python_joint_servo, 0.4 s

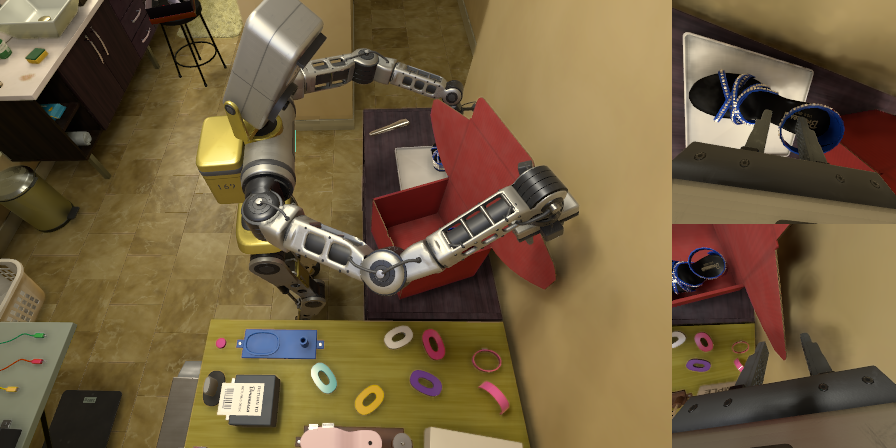R joints 94 37 -54 58 69 -97 -87, 626 -314 441, 44 11 -89, 87 20 45, 46. L joints 81 27 -93 50 102 -67 -161, 615 188 148, 12 -28 -95, -2 -96 28, 34. Torso joints 470. Base. Camera 215 -675 1113, -2 53 -85, 100 -6 -5
right.servo_j([1.637, 0.640, -0.935, 1.015, 1.203, -1.697, -1.519])
right.gripper.move(0.046)
left.servo_j([1.415, 0.470, -1.624, 0.867, 1.775, -1.165, -2.813])
left.gripper.move(0.034)
torso.move(0.470)
base.move(0.000, 0.000, 0.000)

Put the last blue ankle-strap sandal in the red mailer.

right.servo_j([1.636, 0.641, -0.935, 1.017, 1.203, -1.696, -1.518])
left.servo_j([1.396, 0.456, -1.620, 0.840, 1.771, -1.152, -2.829])
